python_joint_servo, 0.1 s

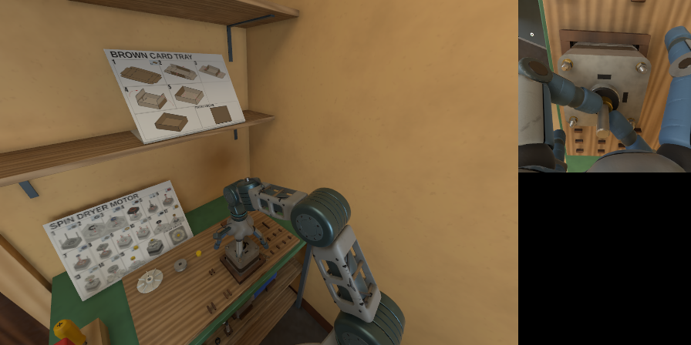R joints 76 -99 28 85 0 66 45, 497 10 114, 0 0 -100, 93 -37 0, 12, tips 0 -16 127, 97 0 155, 0 15 127, -98 0 156. Torso joints 580. Base. Camera 24 129 728, 80 -33 -50, -38 -93 0
arm.servo_j([1.327, -1.734, 0.488, 1.492, -0.002, 1.160, 0.789])
arm.gripper.move(0.012)
arm.move_thumb(0.000, -0.016, 0.127)
arm.move_index(0.097, 0.000, 0.155)
arm.move_middle(0.000, 0.015, 0.127)
arm.move_ring(-0.098, 0.000, 0.156)
torso.move(0.580)
base.move(0.000, 0.000, 0.000)

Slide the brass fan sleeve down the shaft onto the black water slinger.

arm.servo_j([1.307, -1.715, 0.455, 1.472, -0.002, 1.213, 0.790])
arm.gripper.move(0.019)
arm.move_thumb(0.000, -0.019, 0.128)
arm.move_index(0.102, 0.000, 0.153)
arm.move_middle(0.000, 0.018, 0.128)
arm.move_ring(-0.103, 0.000, 0.154)
